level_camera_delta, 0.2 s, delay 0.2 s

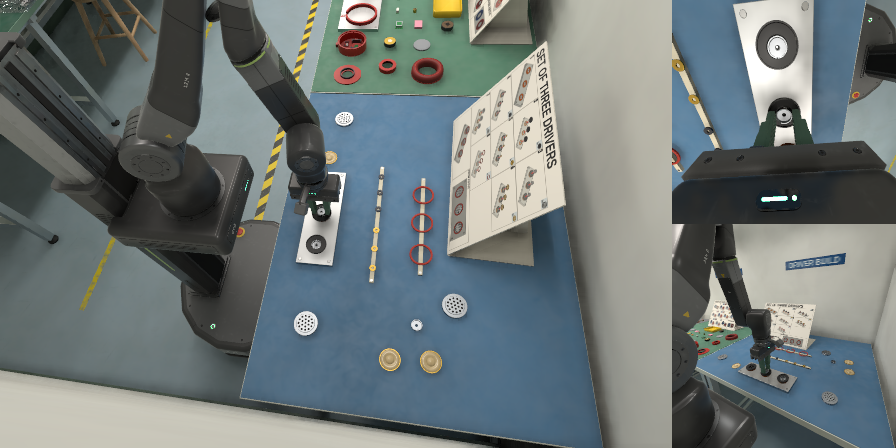R -111 797 475, 0 100 0, -99 0 14, 23. Base. Camera 840, -8 88 47, 100 9 0

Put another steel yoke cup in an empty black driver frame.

R500504500500500500494 B500500500
